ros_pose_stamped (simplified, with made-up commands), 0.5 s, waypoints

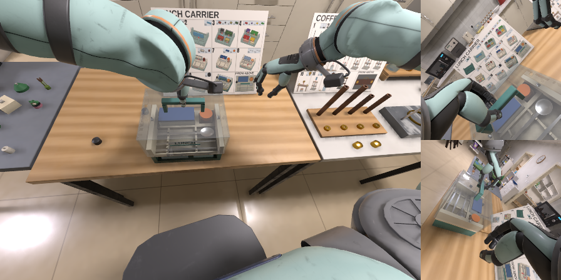R 451 -281 212, 0 0 -100, 67 74 0, 13, tips 12 26 104, 18 52 105, 3 52 105. L 475 -57 212, 0 1 -100, -97 22 0, 10, tips 13 -26 104, 17 -49 105, 3 -49 105. Base. Camera 181 -25 508, 47 -19 -86, -28 -96 6
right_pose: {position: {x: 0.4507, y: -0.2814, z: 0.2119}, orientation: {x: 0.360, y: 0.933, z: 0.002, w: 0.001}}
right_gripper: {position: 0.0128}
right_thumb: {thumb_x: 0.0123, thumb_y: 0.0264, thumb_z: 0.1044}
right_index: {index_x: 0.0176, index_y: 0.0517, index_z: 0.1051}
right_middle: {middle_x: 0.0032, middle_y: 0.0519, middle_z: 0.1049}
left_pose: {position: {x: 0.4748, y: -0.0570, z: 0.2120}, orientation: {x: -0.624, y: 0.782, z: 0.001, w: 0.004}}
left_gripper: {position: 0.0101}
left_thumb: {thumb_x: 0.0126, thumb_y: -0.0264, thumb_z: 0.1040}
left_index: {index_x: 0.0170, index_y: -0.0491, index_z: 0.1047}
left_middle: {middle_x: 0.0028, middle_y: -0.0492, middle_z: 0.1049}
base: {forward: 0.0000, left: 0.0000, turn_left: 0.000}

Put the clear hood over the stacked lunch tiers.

right_pose: {position: {x: 0.4510, y: -0.2809, z: 0.2122}, orientation: {x: 0.361, y: 0.933, z: 0.002, w: 0.001}}
right_gripper: {position: 0.0120}
right_thumb: {thumb_x: 0.0124, thumb_y: 0.0264, thumb_z: 0.1044}
right_index: {index_x: 0.0176, index_y: 0.0514, index_z: 0.1051}
right_middle: {middle_x: 0.0032, middle_y: 0.0515, middle_z: 0.1049}
left_pose: {position: {x: 0.4748, y: -0.0570, z: 0.2000}, orientation: {x: -0.629, y: 0.778, z: -0.006, w: 0.009}}
left_gripper: {position: 0.0000}
left_thumb: {thumb_x: 0.0144, thumb_y: -0.0517, thumb_z: 0.0930}
left_index: {index_x: 0.0172, index_y: -0.0341, index_z: 0.0989}
left_middle: {middle_x: 0.0042, middle_y: -0.0388, middle_z: 0.0998}
